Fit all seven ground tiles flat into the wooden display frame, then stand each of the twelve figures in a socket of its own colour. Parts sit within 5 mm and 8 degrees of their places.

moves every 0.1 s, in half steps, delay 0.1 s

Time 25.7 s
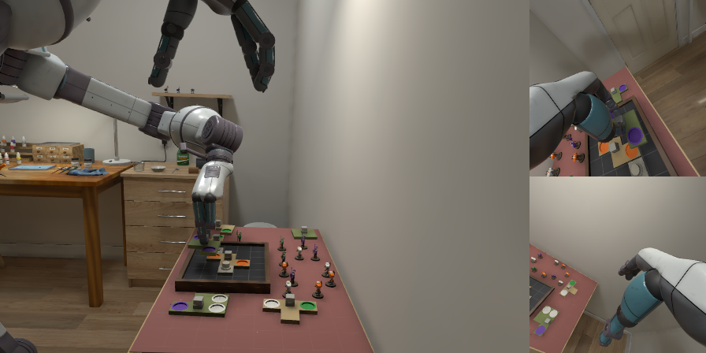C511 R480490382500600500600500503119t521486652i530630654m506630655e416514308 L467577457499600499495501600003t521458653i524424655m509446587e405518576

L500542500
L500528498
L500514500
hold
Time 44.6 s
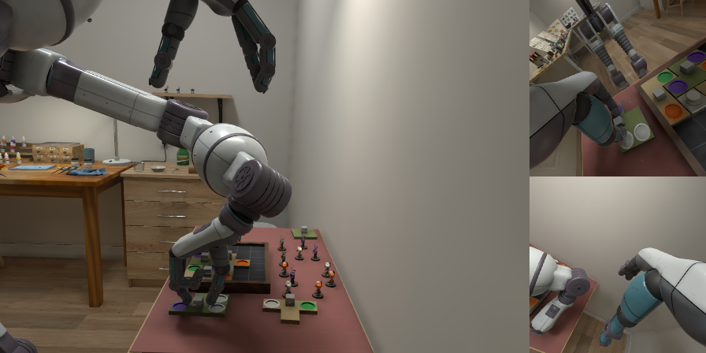C511 R481490382500600500600500503119t521486652i530630654m506630655e416514308 L471591414501600500600499497009t521464653i524422655m508446593e444515502

Lt500496500i500504500
Lt500497500i500503500
Lt500497500i500503500
Lt500501500i500501500
Lt500498499i500502499m500500498
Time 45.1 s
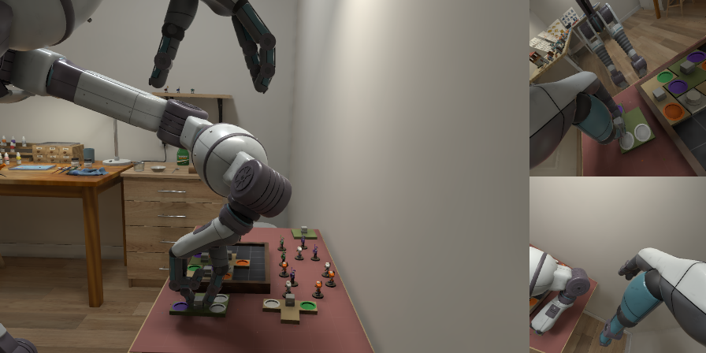C511 R481490382500600500600500503119t521486652i530630654m506630655e416514308 L471591414501600500600499497005t521461653i524425655m508446593e444515502

L500492500m501500496
L500476500t500496499i500503499
L500452500t500497500m500500496
L500430500m500500497
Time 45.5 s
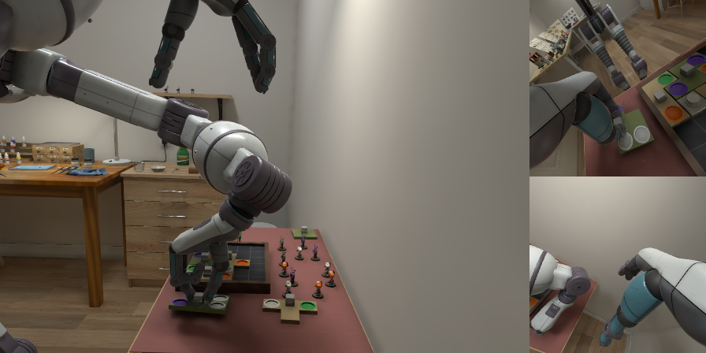C511 R481490382500600500600500503119t521486652i530630654m506630655e416514308 L471586414501600500600499497004t521461653i524426654m509446589e444513503

L500430500e511464509
L498448500
L500474500
L500490500
